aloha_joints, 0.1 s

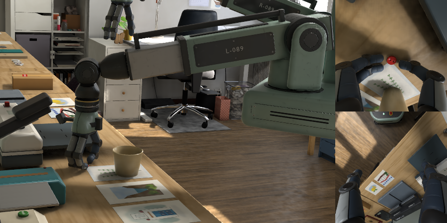R joints -20 108 205 0 -108 -70, 612 31 306, 0 0 -100, 0 100 0, 126, tips 0 -75 146, 12 74 147, -12 74 147. L joints 27 78 110 0 -78 63, 513 402 3, 0 0 -100, 0 -100 0, 29, tips 0 24 129, 12 -22 130, -12 -23 131. Torso joints 701. Camera -162 1583 486, 35 -91 -24, -92 -38 6
[0.466, 1.356, 0.110, 0.002, -1.357, 1.104, 0.23, 0.000, 0.024, 0.129, 0.012, -0.022, 0.130, -0.012, -0.023, 0.131, -0.344, 1.878, 0.205, 0.000, -1.877, -1.227, 1.00, 0.000, -0.075, 0.146, 0.012, 0.074, 0.147, -0.012, 0.074, 0.147, 0.701]

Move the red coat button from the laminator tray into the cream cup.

[0.465, 1.341, 0.112, 0.002, -1.342, 1.105, 0.23, 0.000, 0.023, 0.129, 0.012, -0.022, 0.130, -0.012, -0.023, 0.131, -0.344, 1.878, 0.206, 0.000, -1.877, -1.227, 1.00, 0.000, -0.075, 0.146, 0.012, 0.074, 0.147, -0.012, 0.074, 0.147, 0.701]
